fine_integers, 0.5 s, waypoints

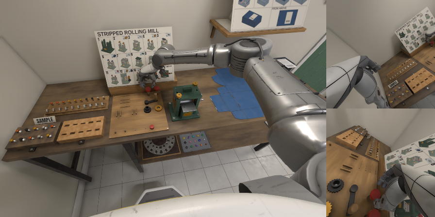R 725 -10 85, -1 0 -100, 33 94 0, 39, tips 14 23 134, 25 78 136, 7 78 135, -11 44 71. L 434 516 446, 0 0 -100, -100 0 0, 104, tips 9 10 133, 25 -112 135, 6 -113 135, -11 -113 131. Base. Head -9 51. Camera 130 -10 602, 61 -10 -78, -16 -99 0
72491,-981,8501,-5221,-30915,-8,3884,1404,2303,13413,2545,7826,13555,708,7788,13529,-1081,4358,7130,43447,51633,44565,22207,-22198,-5,10370,877,990,13309,2491,-11247,13484,647,-11255,13532,-1139,-11330,13127,0,0,0,-1577,8966

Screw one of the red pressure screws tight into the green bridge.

72581,-959,6042,-5242,-31004,16,3838,1384,2292,13409,2543,7830,13553,673,7784,13525,-1080,4357,7139,43485,51702,44519,22196,-22188,1,10370,877,990,13309,2491,-11247,13484,647,-11255,13531,-1140,-11330,13127,1,4,2,-1573,8964
